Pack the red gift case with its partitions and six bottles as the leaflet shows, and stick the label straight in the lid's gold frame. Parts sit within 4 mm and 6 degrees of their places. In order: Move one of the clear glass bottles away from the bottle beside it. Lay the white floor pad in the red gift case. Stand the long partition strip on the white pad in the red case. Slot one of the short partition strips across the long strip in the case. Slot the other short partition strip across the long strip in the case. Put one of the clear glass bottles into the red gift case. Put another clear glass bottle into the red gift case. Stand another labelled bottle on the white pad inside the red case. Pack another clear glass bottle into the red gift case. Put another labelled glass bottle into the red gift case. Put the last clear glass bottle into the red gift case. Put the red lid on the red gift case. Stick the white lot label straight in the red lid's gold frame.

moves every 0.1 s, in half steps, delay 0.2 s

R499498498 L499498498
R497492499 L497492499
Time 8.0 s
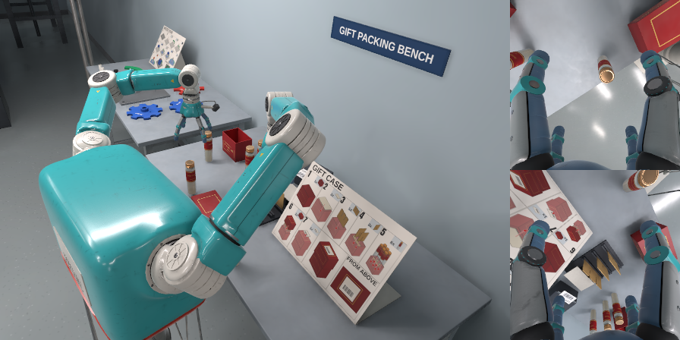C534 R520655481500600500437500577126t500427623i572500623m500572623r428500623e521590409 L449664552499600500563501423126t500573623i573500623m500427623r427500623e377621549

R497482499e502488499 L497482499e501498504
R497466499e504474499 L497466499e504490505
R499454498e504466499 L499454498e504480505
R499448498e504464499 L499448498e505474503
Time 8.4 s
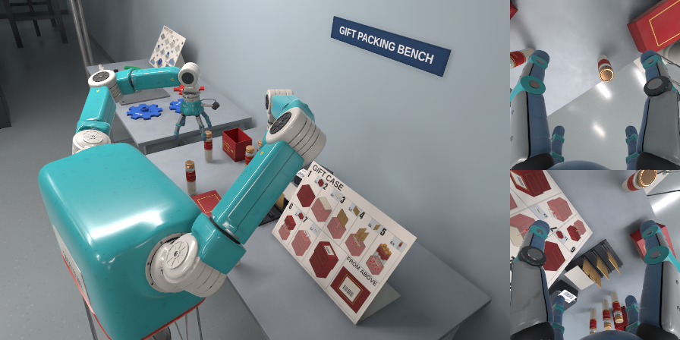C534 R520653481500600501437500577126t500427623i572500623m500572623r428500623e521589409 L448662552499600500563500423126t500573623i573500623m500427623r427500623e377621549

R497450499e502462499 L497450499e503470503
R497454499e502462499 L497456499e503468501
R499460498e502464499 L499458498e503470501
R499460498e502466499 L499460498e503472501
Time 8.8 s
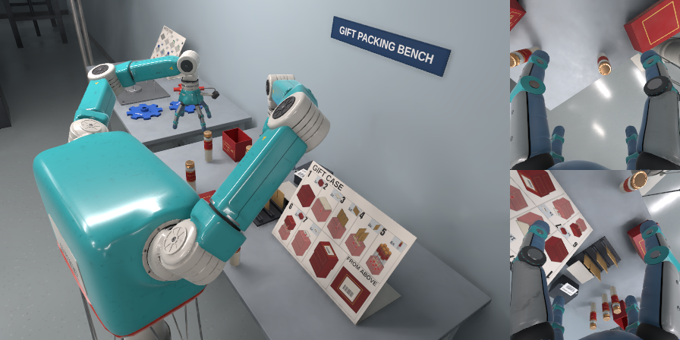C534 R520641481500600500437500577126t500427623i572500623m500572623r428500623e522578409 L448650552499600500563500423126t500573623i573500623m500427623r427500623e378614549

R499460498e503466501 L499460498e503472501
R497460499e504466501 L498460501e503470501
R498458501e504464501 L498458501e503468501
R497458499e504462501 L499460498e503470501
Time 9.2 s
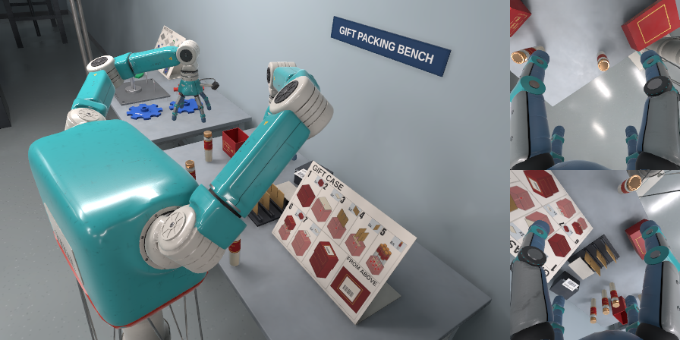C534 R520633481500600500437500578126t500427623i572500623m500572623r428500623e523571409 L449642552499600500563500423126t500573623i573500623m500427623r427500623e378607550

R499466498e504464501 L499466496e501472502
R499478498e506478500 L497478499e501484502
Le503498501
hold
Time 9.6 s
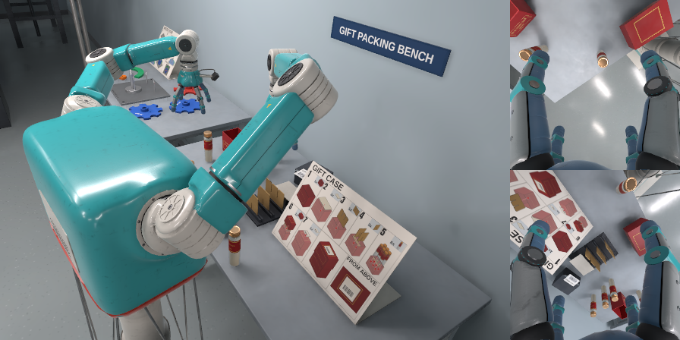C534 R520626481500600501437500578126t500427623i572500623m500572623r428500623e523565409 L448635551499600500563500423126t500573623i573500623m500427623r427500623e379602550

hold
hold
hold
B500500499
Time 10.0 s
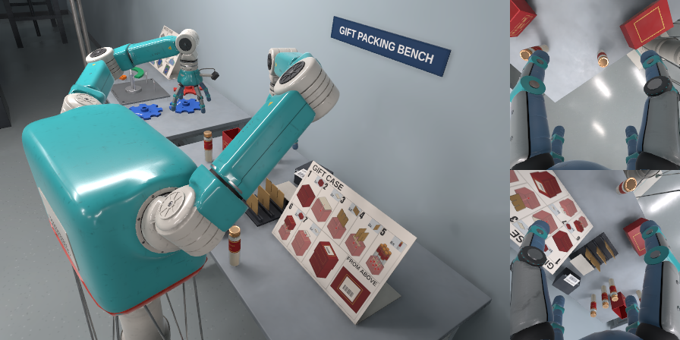C534 R520626481500600500437500578126t500427623i572500623m500572623r428500623e524564409 L449635552499600500563500423126t500573623i573500623m500427623r427500623e379602550

B500500495
B501500488
B501500480
L499496496 B501499472
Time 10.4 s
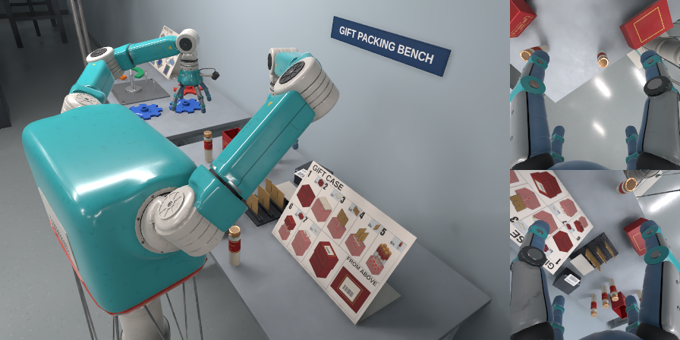C534 R521626480500600500438500578126t500427623i572500623m500572623r428500623e524564408 L450635552499600500563500422126t500573623i573500623m500427623r427500623e380602551

L499496496 B502498467
R499498498 B503497462
B503496458
L504498499 B503495452
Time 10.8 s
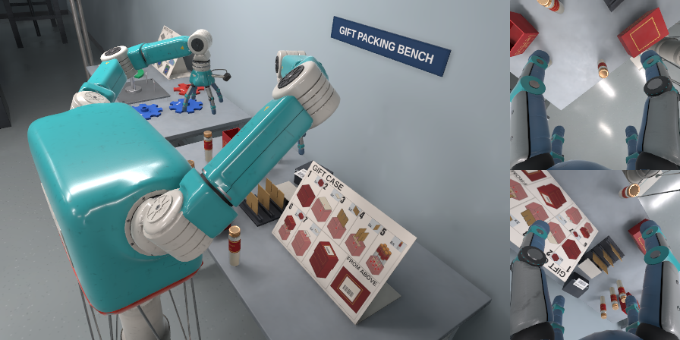C534 R526626472500600501446500584126t500427623i572500623m500572623r428500623e523564400 L463635549499600500555500416126t500573623i573500623m500427623r427500623e394602556

R499496498 B504493447
R499496496 B504491445
B504489444
B504487438
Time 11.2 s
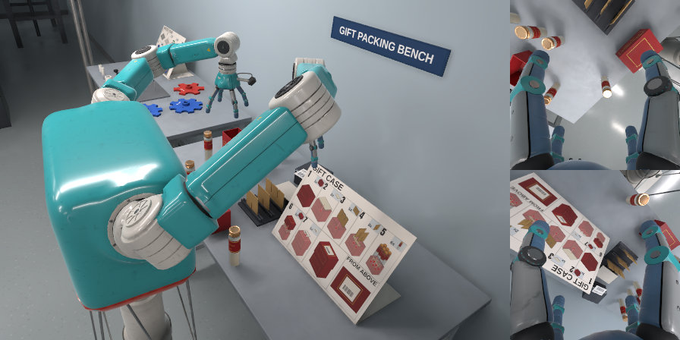C534 R535626458500600500459500591126t500427623i572500623m500572623r428500623e521564389 L484635544499600500542500409126t500573623i573500623m500427623r427500623e413602560

L500498500 B505485434
B506482431
R501498497 L501498497 B506480429
B507478427
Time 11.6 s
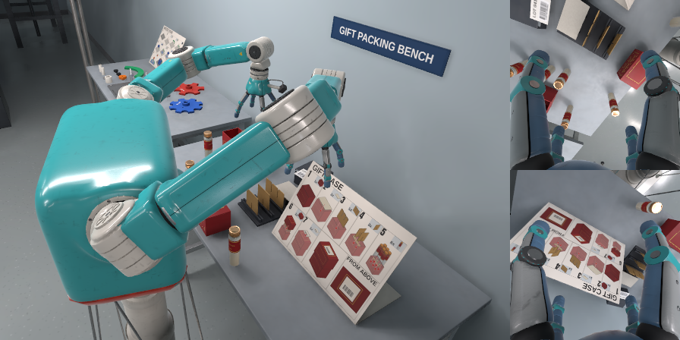C534 R542626437501600500478500598126t500427623i572500623m500572623r428500623e515564373 L510635532499600500522500403126t500573623i573500623m500427623r427500623e443602563

B508475424
B510472428
B510470433
B511468435
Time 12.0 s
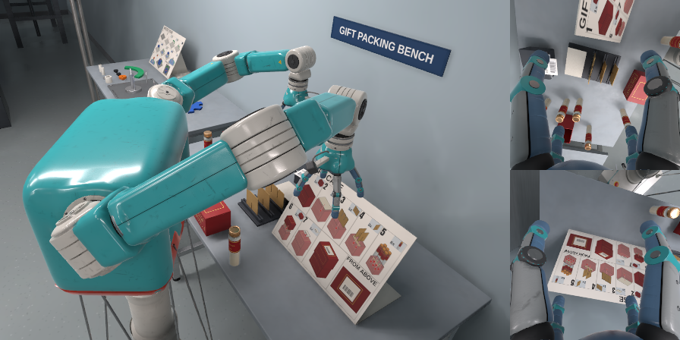C534 R546626410501600500504500600126t500427623i572500623m500572623r428500623e503564355 L539635510499600500497500400126t500573623i573500623m500427623r427500623e481602556

B510465440
B509462441
B509460442
B509457443
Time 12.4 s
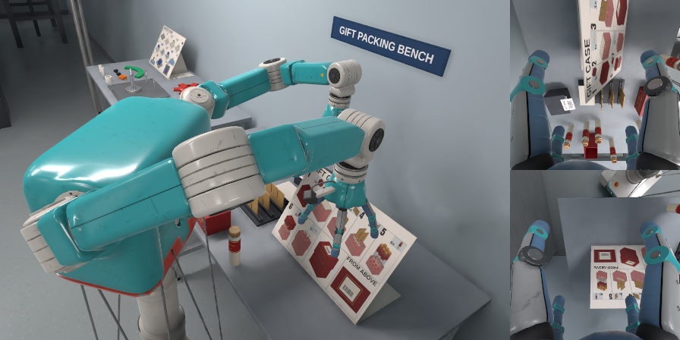C534 R544626382500600500529500596126t500427623i572500623m500572623r428500623e488564340 L563635481499600500471500404126t500573623i573500623m500427623r427500623e519602540

B508455445
B507452449
B507450452
B506447458
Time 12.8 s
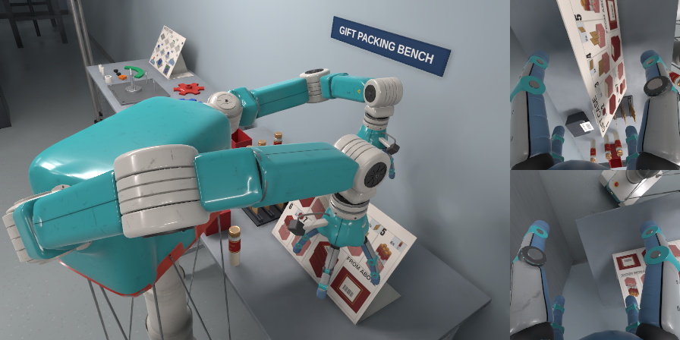C534 R536626355501600500553500585126t500427623i572500623m500572623r428500623e469564328 L580635446500600501447500415126t500573623i573500623m500427623r427500623e556602511

B505445462
B504443466
B504441471
B503439477
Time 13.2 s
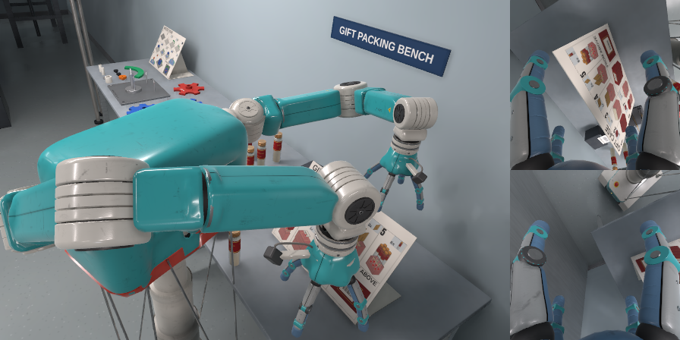C534 R528626340501600500566500575126t500427623i572500623m500572623r428500623e459564325 L586635422500600501434500425126t500573623i573500623m500427623r427500623e571602493

L498498501 B502437481
B501436489
B500434495
L497496505 B499433501
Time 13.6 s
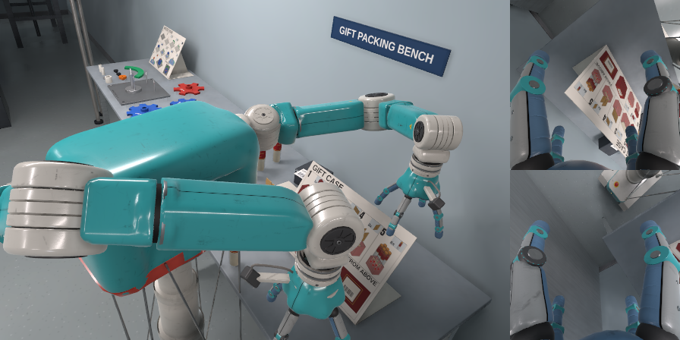C534 R520626327500600500576500565126t500427623i572500623m500572623r428500623e448564322 L588635400500600501424500435126t500573623i573500623m500427623r427500623e586602470

B498432507
B497431512
B493431511
B486431508
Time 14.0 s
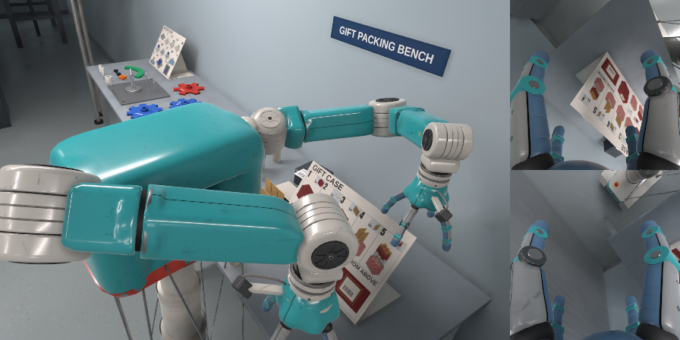C534 R519626324500600500577500563126t500427623i572500623m500572623r428500623e446564321 L589635396500600501423500436126t500573623i573500623m500427623r427500623e588602466

B476435481
B468437472
L495496497 B460438471
B453439470
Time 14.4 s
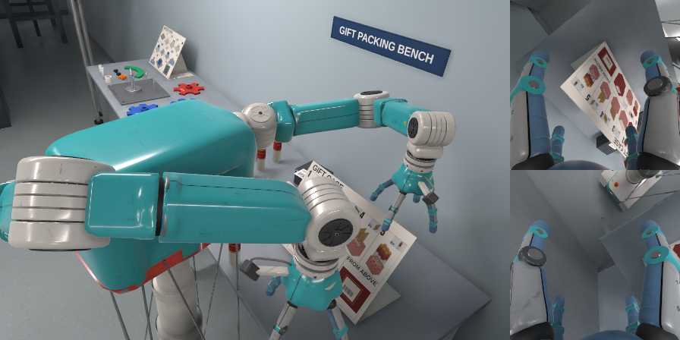C534 R520626333500600500574500568126t500427623i572500623m500572623r428500623e448564324 L585635409500600501427500432126t500573623i573500623m500427623r427500623e581602477

B446440469
B439441469
B434442469
B430443468
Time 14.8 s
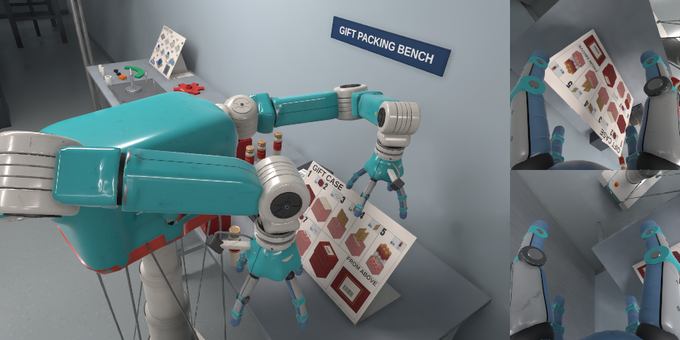C534 R506626347500600500574500567126t500427623i572500623m500572623r428500623e435564337 L572635421500600501426500433126t500573623i573500623m500427623r427500623e569602489

B427445467
R497496503 B426446467
B425447467
B426449468
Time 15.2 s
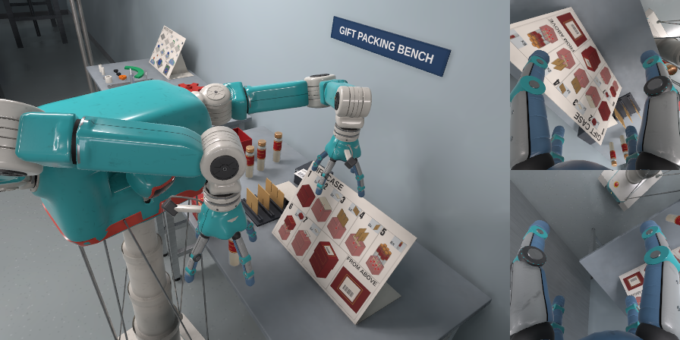C534 R485626367500600500575500566126t500427623i572500623m500572623r428500623e416564358 L553635441500600501425500434126t500573623i573500623m500427623r427500623e551602508

B430450468
B433451467
B437452467
B443452468
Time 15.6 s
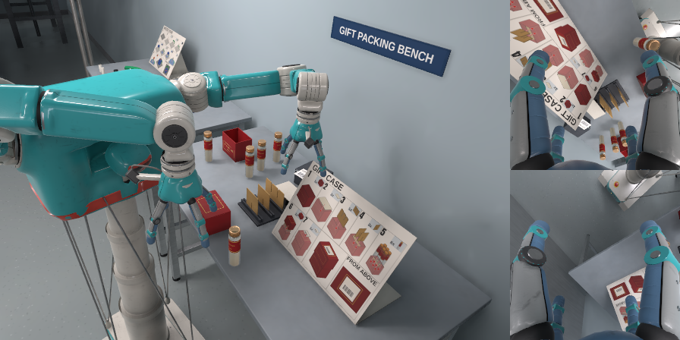C534 R463626390501600500576500565126t500427623i572500623m500572623r428500623e391564384 L531635463500600501424500435126t500573623i573500623m500427623r427500623e529602533

B451453469
B458453469
B466454469
B476454470
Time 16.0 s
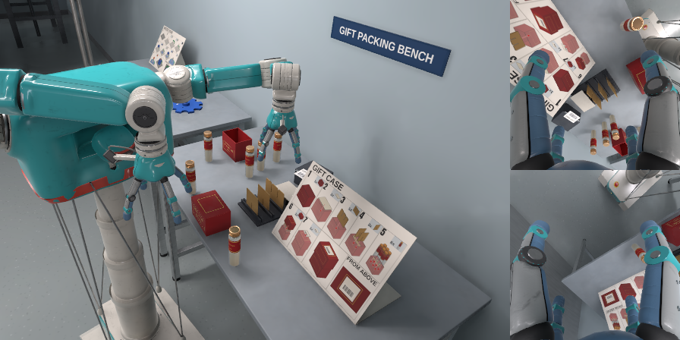C534 R449626404501600500576500564126t500427623i572500623m500572623r428500623e377564399 L519635477500600501424500435126t500573623i573500623m500427623r427500623e517602546

B485454471
L502498499 B491454478
R503500497 B494454495
R501500497 L501498497 B495453528
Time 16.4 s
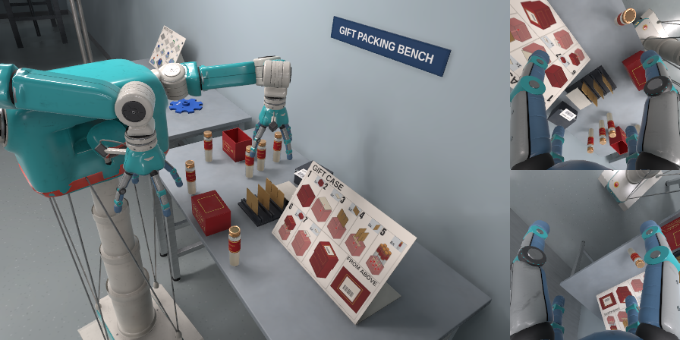C534 R443626406500600499579500562126t500427623i572500623m500572623r428500623e371564403 L515635476500600500422500438126t500573623i573500623m500427623r427500623e515602545

R501496508 L501498510 B495453552
R499492517 B493456555
R498494507 B493460551
B493462551
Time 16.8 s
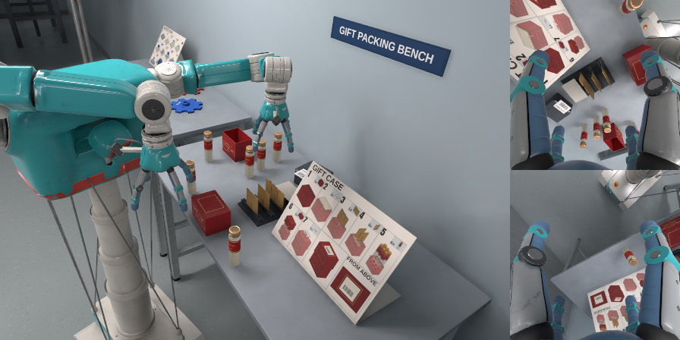C534 R456626417500600500568500573126t500427623i572500623m500572623r428500623e385564403 L516635497500600501432500427126t500573623i573500623m500427623r427500623e505602566

L502498493 B494463559
B495465556
B495468540
B495471527
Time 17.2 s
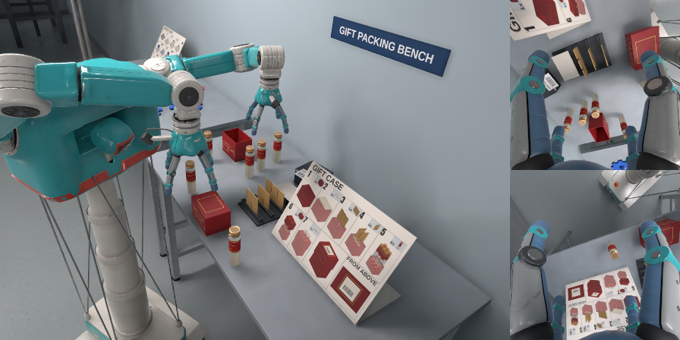C534 R467626432500600500554500584126t500427623i572500623m500572623r428500623e399564406 L512635521500600501446500416126t500573623i573500623m500427623r427500623e489602587

B496472515
L503500497
hold
hold
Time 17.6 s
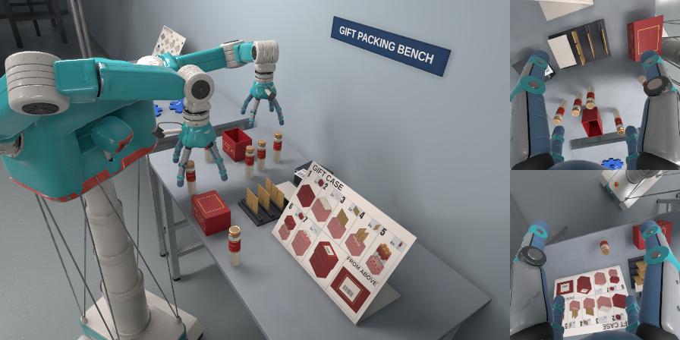C534 R469626436500600500551500586126t500427623i572500623m500572623r428500623e403564407 L510635527500600501450500413126t500573623i573500623m500427623r427500623e484602592

hold
hold
R498498501
hold
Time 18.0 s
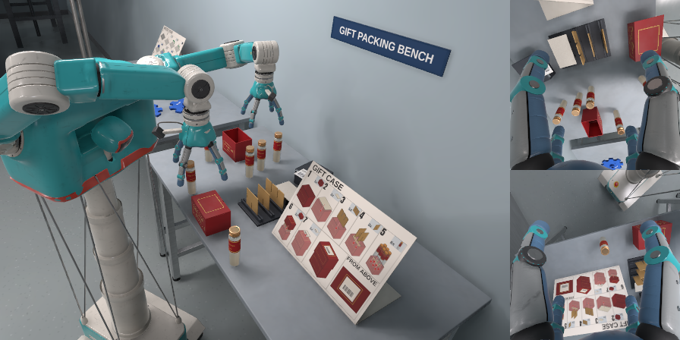C534 R469626436500600500550500586126t500427623i572500623m500572623r428500623e403564407 L510635528500600501450500413126t500573623i573500623m500427623r427500623e484602593

L496496501
hold
Lt500499500i499500500m500501500r501500500 B500500500
L499506511500498500500t500491500i491500500m500509500r509500500
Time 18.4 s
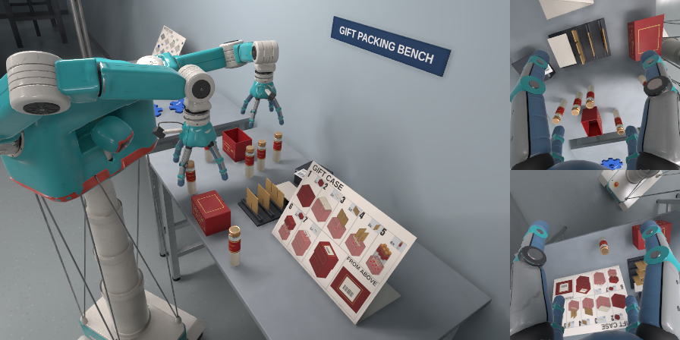C534 R469626436501600500550500587126t500427623i572500623m500572623r428500623e403564407 L510635528500600501450500413126t500573623i573500623m500427623r427500623e484602593

L502518525500494500500t500488500i488500500m500512500r512500500e483488526
R494496502 L502530544500488500500t500489500i489500500m500511500r511500500e475488540
L501542561499482498500t500492500i489500500m500511500r511500500e466494551
R496496499 L505558574499478498500t500494500i489500500m500511500r511500500e459502560
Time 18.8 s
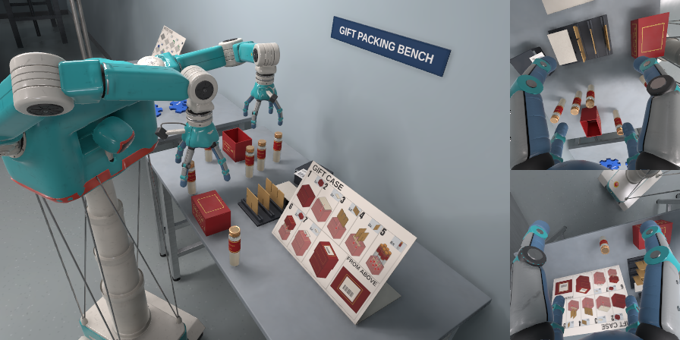C534 R470626436500600500550500587126t500427623i572500623m500572623r428500623e404564407 L511639533499600501455500411109t500561623i561500623m500439624r439500624e481601598

L508564584500478500500t500495500i489500500m500511500r511500500
L508566588500476500500t500495500i489500500m500511500r511500500
L504566589500474500500t500494500i489500500m500511500r511500500
R497496503 L503566592499474498500t500492500i489500500m500511500r511500500
